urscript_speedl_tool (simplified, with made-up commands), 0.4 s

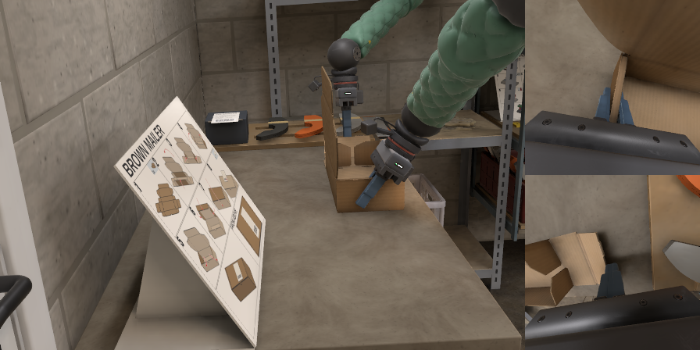R 203 411 1515, 0 98 -20, 3 20 98, 0. L 175 437 1094, -59 81 1, 2 1 100, 9. Base. Camera 463, -2 32 95, 100 6 0

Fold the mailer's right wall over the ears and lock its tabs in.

right: speedl(in_tool([0.002, -0.018, -0.048, 0.49, 0.00, 0.00]), a=5)
right: rq_move(255)
left: speedl(in_tool([0.000, -0.001, 0.001, 0.00, 0.00, 0.00]), a=5)
left: rq_move(254)
set_base([0.000, 0.000, 0.000])
